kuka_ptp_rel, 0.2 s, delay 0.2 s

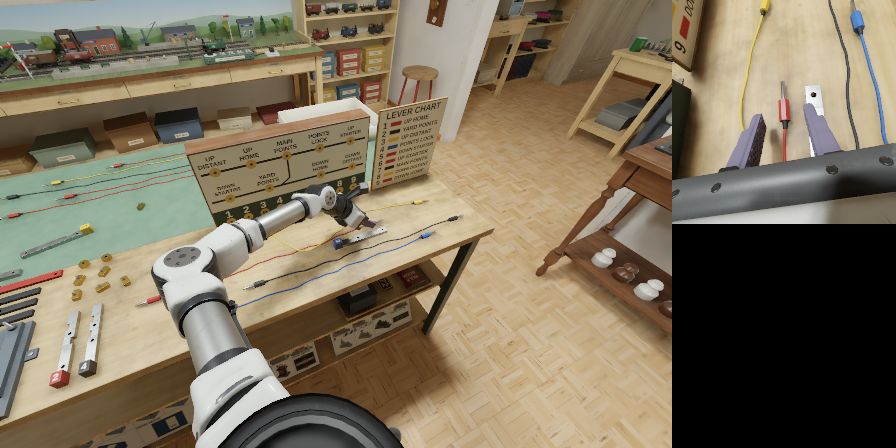R joints -32 79 100 81 76 37 33, 857 -244 41, 24 -67 -70, -94 -33 0, 44. Torso joints 690. Base. Head -12 45. Camera 249 -17 664, 69 -15 -71, -21 -98 0

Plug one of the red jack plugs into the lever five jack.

PTP_REL {A1 0.83, A2 -0.68, A3 -0.66, A4 -1.57, A5 -1.10, A6 1.27, A7 1.97}
GRIP(22.6)
